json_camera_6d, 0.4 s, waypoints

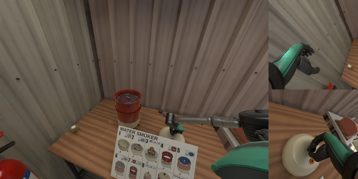R 299 328 683, -2 89 46, 90 -18 39, 22, tips 15 29 124, 23 67 125, 6 65 124, -10 41 59, -21 40 53. L -504 -71 287, -23 67 71, 48 71 -52, 58, tips 15 -10 124, 21 -83 125, 4 -83 126, -13 -84 122, -27 -86 109. Base. Head -23 26. Camera 691, 1 -88 -47
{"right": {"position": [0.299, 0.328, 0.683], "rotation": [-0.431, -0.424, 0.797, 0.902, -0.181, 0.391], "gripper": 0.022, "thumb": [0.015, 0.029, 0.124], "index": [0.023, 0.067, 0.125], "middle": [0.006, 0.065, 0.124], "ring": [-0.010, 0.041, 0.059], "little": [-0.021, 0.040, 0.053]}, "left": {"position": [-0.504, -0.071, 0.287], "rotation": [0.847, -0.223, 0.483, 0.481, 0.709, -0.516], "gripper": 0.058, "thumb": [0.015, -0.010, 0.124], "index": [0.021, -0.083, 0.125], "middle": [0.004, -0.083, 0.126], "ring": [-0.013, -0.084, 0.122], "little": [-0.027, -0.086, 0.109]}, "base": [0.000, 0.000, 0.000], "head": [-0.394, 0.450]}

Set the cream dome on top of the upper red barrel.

{"right": {"position": [0.299, 0.318, 0.678], "rotation": [-0.429, -0.424, 0.797, 0.903, -0.180, 0.390], "gripper": 0.007, "thumb": [0.019, 0.067, 0.106], "index": [0.021, 0.046, 0.117], "middle": [0.005, 0.047, 0.116], "ring": [-0.010, 0.042, 0.056], "little": [-0.021, 0.041, 0.052]}, "left": {"position": [-0.504, -0.071, 0.287], "rotation": [0.847, -0.228, 0.481, 0.484, 0.706, -0.517], "gripper": 0.058, "thumb": [0.015, -0.010, 0.124], "index": [0.021, -0.083, 0.125], "middle": [0.004, -0.083, 0.126], "ring": [-0.013, -0.084, 0.122], "little": [-0.027, -0.085, 0.109]}, "base": [0.000, 0.000, 0.000], "head": [-0.394, 0.450]}
